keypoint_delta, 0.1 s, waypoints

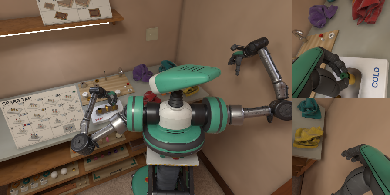R 527 533 884, 0 100 0, 2 0 100, 96, tips 15 -12 123, 21 106 124, 4 106 125, -13 107 122, -28 104 102. L -239 836 892, 2 100 1, -45 2 -89, 9, tips 16 -36 123, 24 -61 125, 6 -60 124, -10 -43 56, -22 -42 51. Base. Camera 920, 0 66 75, 100 0 0

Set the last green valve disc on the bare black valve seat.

R500500500499500500499500500t500500500 L500501501498500494502500502t500501500i500499500m500499500r500500500l500500500 B500500500
